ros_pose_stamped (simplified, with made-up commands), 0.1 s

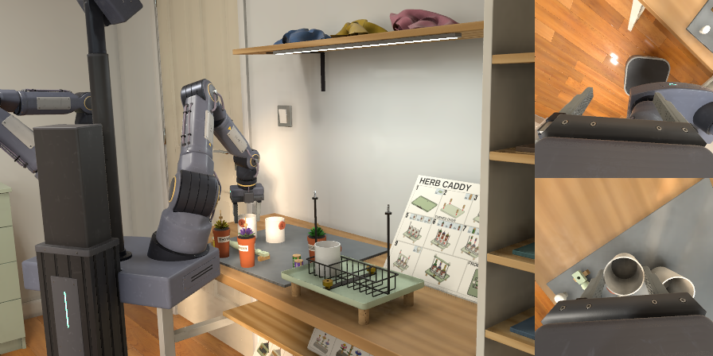R 544 -118 87, 17 12 -98, 59 -81 0, 66. L 222 270 288, 0 0 -100, 0 -100 0, 110. Base. Camera -1239 -980 564, 90 39 -17, 39 -92 -4
right_pose: {position: {x: 0.5438, y: -0.1178, z: 0.0875}, orientation: {x: -0.946, y: -0.308, z: -0.098, w: 0.032}}
right_gripper: {position: 0.0659}
left_pose: {position: {x: 0.2222, y: 0.2702, z: 0.2877}, orientation: {x: -1.000, y: 0.000, z: 0.001, w: 0.000}}
left_gripper: {position: 0.1100}
base: {forward: 0.0000, left: 0.0000, turn_left: 0.000}

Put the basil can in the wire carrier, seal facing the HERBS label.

right_pose: {position: {x: 0.5368, y: -0.1255, z: 0.1297}, orientation: {x: -0.952, y: -0.287, z: -0.098, w: 0.029}}
right_gripper: {position: 0.0601}
left_pose: {position: {x: 0.2217, y: 0.2702, z: 0.2879}, orientation: {x: -1.000, y: 0.000, z: 0.001, w: 0.001}}
